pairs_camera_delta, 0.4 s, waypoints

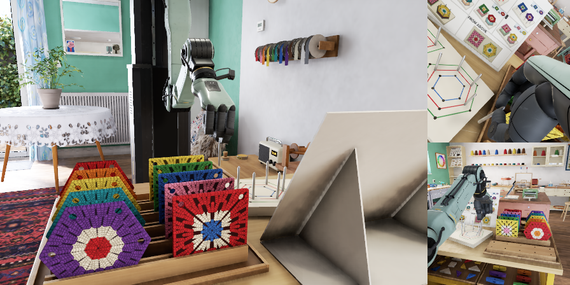R 13 2 773, -3 98 20, 36 20 -91, 0, tips 22 44 129, 25 66 131, 8 52 85, -13 49 76. Camera 304, 2 -98 -20

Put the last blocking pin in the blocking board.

position x=+69 y=+8 z=+23 rotation rx=+0.1 ry=-8.4 rz=-2.5 thumb thumb_x=+0 thumb_y=+0 thumb_z=+0 index index_x=+0 index_y=-2 index_z=-1 middle middle_x=+0 middle_y=+0 middle_z=+0 ring ring_x=+0 ring_y=+0 ring_z=+1
